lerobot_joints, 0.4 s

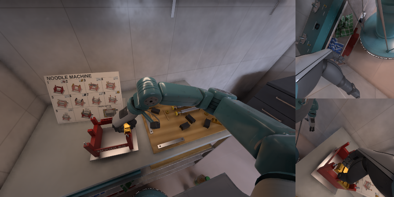R joints 73 28 -69 122 66 -76 1, 389 -6 970, 15 -9 -99, 11 99 -7, 22, tips 15 29 123, 21 66 125, 4 67 125. L joints -55 20 0 110 0 -35 1, 25 336 610, -38 27 -89, -88 21 43, 96, tips 15 12 123, 21 -106 124, 4 -106 125. Torso joints 299. Base. Head -17 43. Camera 150 -25 1359, 69 -22 -69, -30 -95 0
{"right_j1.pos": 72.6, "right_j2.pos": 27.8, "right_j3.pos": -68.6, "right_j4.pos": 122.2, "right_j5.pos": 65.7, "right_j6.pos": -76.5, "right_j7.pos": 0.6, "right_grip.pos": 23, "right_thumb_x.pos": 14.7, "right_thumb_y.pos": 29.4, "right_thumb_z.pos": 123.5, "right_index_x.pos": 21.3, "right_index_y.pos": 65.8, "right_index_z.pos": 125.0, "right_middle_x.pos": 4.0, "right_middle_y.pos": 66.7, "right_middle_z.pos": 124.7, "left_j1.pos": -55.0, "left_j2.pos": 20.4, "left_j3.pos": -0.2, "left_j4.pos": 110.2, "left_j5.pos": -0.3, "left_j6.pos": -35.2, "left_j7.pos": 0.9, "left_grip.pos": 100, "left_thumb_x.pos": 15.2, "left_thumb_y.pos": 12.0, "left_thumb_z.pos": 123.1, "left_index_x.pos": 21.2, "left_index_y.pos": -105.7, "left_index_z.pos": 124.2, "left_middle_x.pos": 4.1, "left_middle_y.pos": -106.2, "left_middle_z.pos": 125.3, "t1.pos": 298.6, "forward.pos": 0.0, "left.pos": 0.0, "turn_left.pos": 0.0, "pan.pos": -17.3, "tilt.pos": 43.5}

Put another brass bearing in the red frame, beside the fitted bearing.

{"right_j1.pos": 71.7, "right_j2.pos": 28.0, "right_j3.pos": -69.2, "right_j4.pos": 122.0, "right_j5.pos": 64.6, "right_j6.pos": -75.8, "right_j7.pos": 0.2, "right_grip.pos": 7, "right_thumb_x.pos": 16.3, "right_thumb_y.pos": 48.5, "right_thumb_z.pos": 117.4, "right_index_x.pos": 20.1, "right_index_y.pos": 51.8, "right_index_z.pos": 120.8, "right_middle_x.pos": 4.2, "right_middle_y.pos": 60.5, "right_middle_z.pos": 122.5, "left_j1.pos": -55.0, "left_j2.pos": 20.3, "left_j3.pos": -0.2, "left_j4.pos": 110.2, "left_j5.pos": -0.3, "left_j6.pos": -35.2, "left_j7.pos": 0.9, "left_grip.pos": 100, "left_thumb_x.pos": 15.1, "left_thumb_y.pos": 12.0, "left_thumb_z.pos": 123.1, "left_index_x.pos": 21.2, "left_index_y.pos": -105.6, "left_index_z.pos": 124.2, "left_middle_x.pos": 4.1, "left_middle_y.pos": -106.2, "left_middle_z.pos": 125.3, "t1.pos": 298.7, "forward.pos": 0.1, "left.pos": 0.0, "turn_left.pos": 0.0, "pan.pos": -17.3, "tilt.pos": 43.5}
